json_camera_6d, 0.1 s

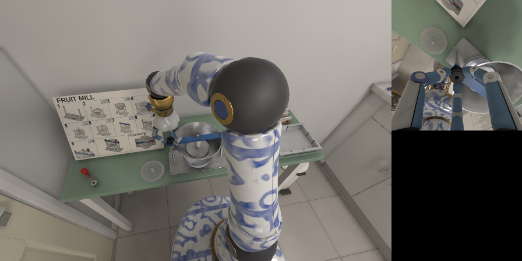R -102 34 680, 0 65 76, 94 -26 22, 28, tips 0 -21 146, 20 10 147, -18 12 147. Base. Head -11 50. Camera 1548, 0 -64 -77
{"arm": {"position": [-0.102, 0.034, 0.680], "rotation": [-0.337, -0.715, 0.613, 0.942, -0.258, 0.216], "gripper": 0.028, "thumb": [0.000, -0.021, 0.146], "index": [0.020, 0.010, 0.147], "middle": [-0.018, 0.012, 0.147]}, "base": [0.000, 0.000, 0.000], "head": [-0.190, 0.873]}

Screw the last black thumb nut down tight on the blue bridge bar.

{"arm": {"position": [-0.102, 0.034, 0.680], "rotation": [-0.334, -0.715, 0.615, 0.943, -0.256, 0.214], "gripper": 0.031, "thumb": [0.000, -0.023, 0.145], "index": [0.022, 0.012, 0.146], "middle": [-0.020, 0.012, 0.146]}, "base": [0.000, 0.000, 0.000], "head": [-0.190, 0.873]}
